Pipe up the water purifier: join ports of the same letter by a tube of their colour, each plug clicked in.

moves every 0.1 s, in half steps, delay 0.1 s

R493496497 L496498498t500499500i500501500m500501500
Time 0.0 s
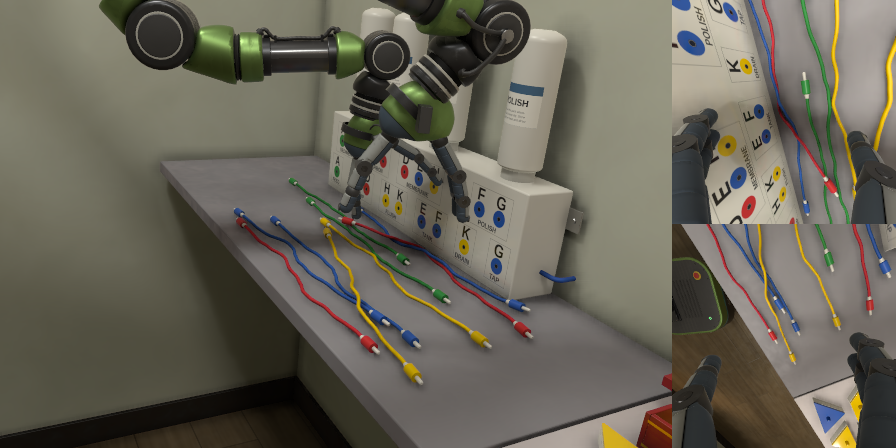C519 R526557450499600500600501510126t500425646i512574647m488574647e468466426 L531575523548588505413548492126t500575645i512426647m488426647e433516513

L473498496t500491500i500509500m500509500
L434498494501502498500t500493502i500504501m500504501
L408498490504506495500t500483505i500513504m500513504
L400496487505512494500t500497499i500504499m500504499
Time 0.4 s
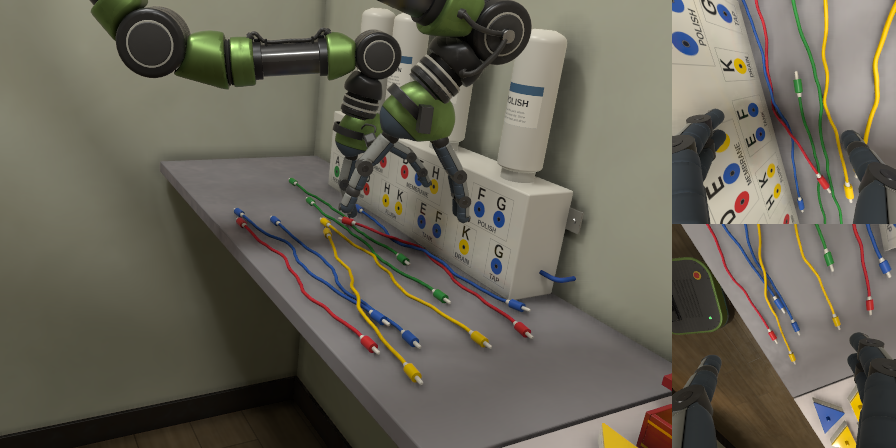C519 R526557450499600500600501510126t500425646i512574647m488574647e468466426 L526575522548588504413548492120t500568647i512432647m488432647e429519513

L409494487508520493500t500500498i500502499m500502499
L421496485510526492500i500498498m500498498
L430498485513530491500t500500499i500500499m500500499
L431498483515532491500t500483503i500513502m500513502
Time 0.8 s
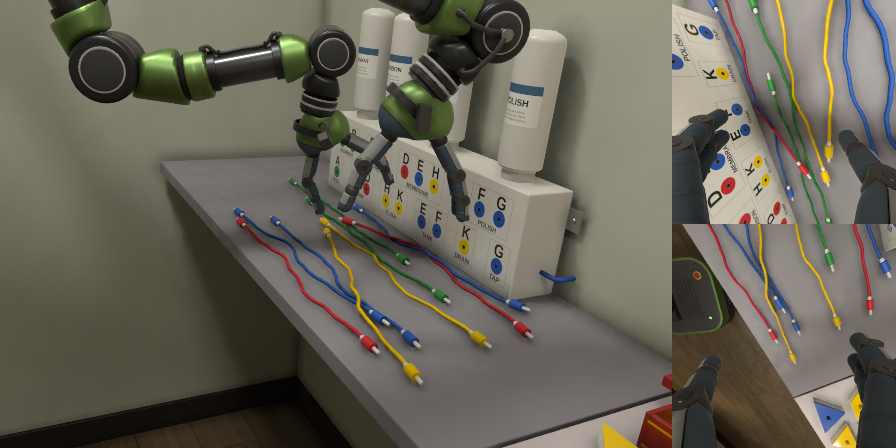C519 R526556450499600500600501510126t500425646i512574647m488574647e468466426 L511574520552585503415552504113t500566646i512435647m488435647e413530511

L428498484514534493500t500498500i500501500m500501500
L424498483515534496500t500491501i500507501m500507501
L422498484514534498500t500508498i500495499m500495499
L420500483515534500500i500496499m500496499
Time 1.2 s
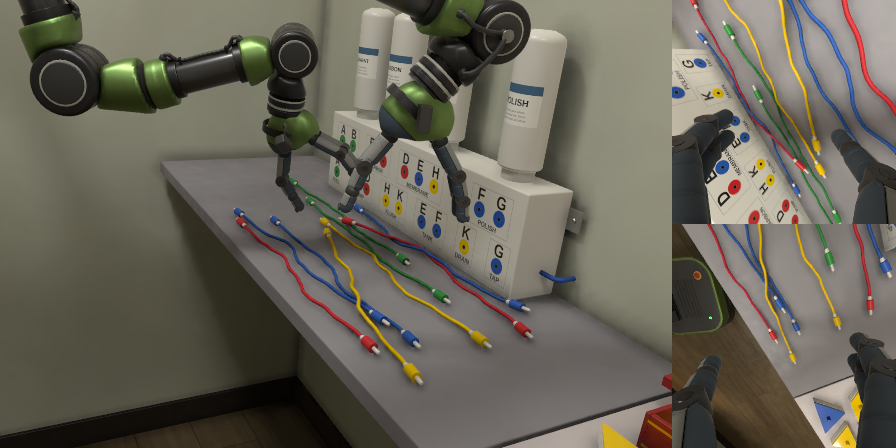C519 R526557450499600500600501510126t500425646i512574647m488574647e468466426 L500574517556583499420554525099t500557647i512442648m488442648e399536509

L415500483517536501500
L413502484516536503500
L408502484518536504500
L404502484517538506500
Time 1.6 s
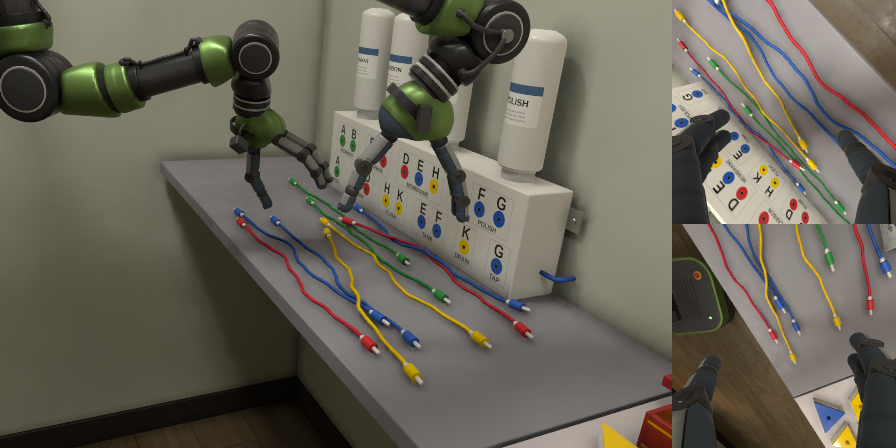C519 R526557450499600500600501510126t500425646i512574647m488574647e468467426 L486574514555584496427550546109t500564646i512437647m488437647e386539507

L400502482518538508500
L397504483517540510500
L397504485518540513500
L394506486518542513500
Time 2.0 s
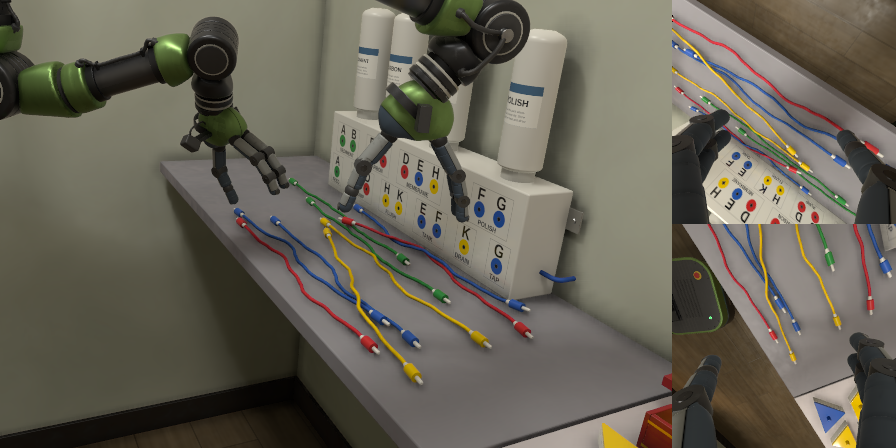C519 R526556450499600500600501510126t500425646i512574647m488574647e468467426 L469575511549587493437541566110t500564646i512437647m488437647e371540507

L393504488519542516500
L393504488518542517500
L394504491518542517500
L396504492518542519500
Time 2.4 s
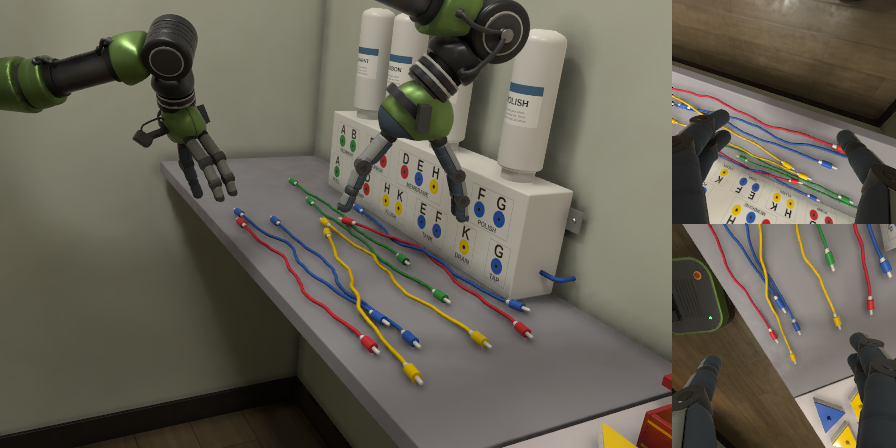C519 R526556449499600500600501510126t500425646i512574647m488574647e468467426 L452576509539592491452528583110t500564646i512437647m488437647e356539509

L400504493519542520500
L403502495519542520500
L407500497518540519500
L412500499518540519500
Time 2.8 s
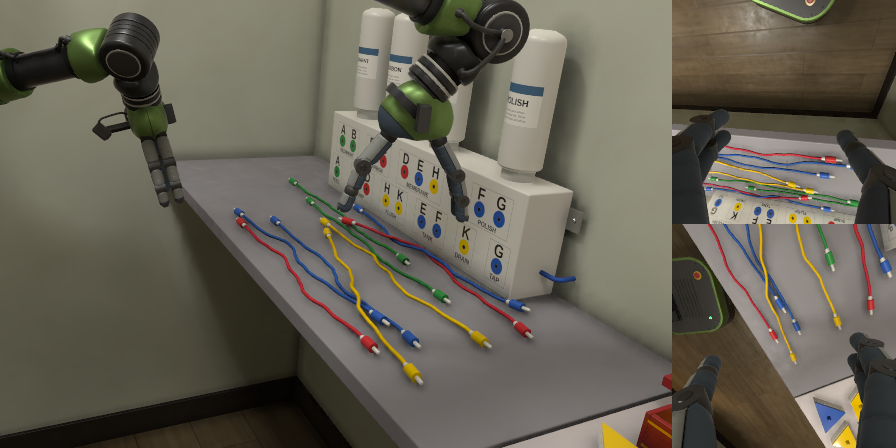C519 R526556449499600500600501510126t500425646i512574647m488574647e468467426 L435577508527596494472514595110t500564646i512437647m488437647e343536513

L420498501516538518500
L431498501515534516500
L446498502512528512500
L461498499509520509500
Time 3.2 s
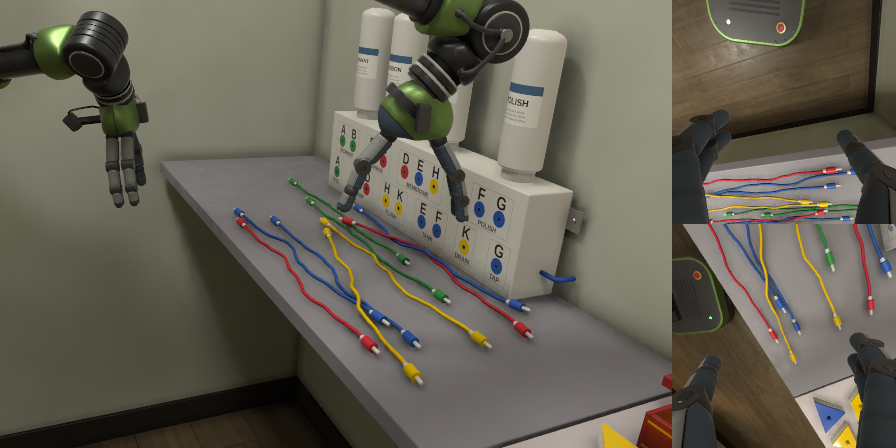C519 R526556449499600500600501510126t500425646i512574647m488574647e468467426 L422577508516599498491504600110t500564646i512437647m488437647e334532519

L476498500506512507500
hold
hold
R496498498
